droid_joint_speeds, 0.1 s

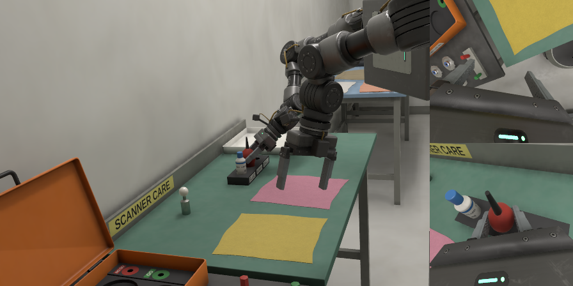R joints 57 65 -120 112 31 -47 -98, 495 -412 62, 78 -5 -63, -5 -100 1, 48. L joints 103 45 -116 115 -65 -12 83, 525 310 211, 26 0 -97, -93 -26 -25, 110. Torso joints 866. Base. Camera 874 1342 625, -14 -95 -27, -98 18 -10

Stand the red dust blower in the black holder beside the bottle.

[-0.01, 0.00, 0.00, 0.00, 0.04, 0.01, -0.02, 0.29, 0.00, 0.00, 0.00, 0.01, 0.00, 0.00, 0.00, 0.00, 0.000, 0.000, 0.000, 0.00]
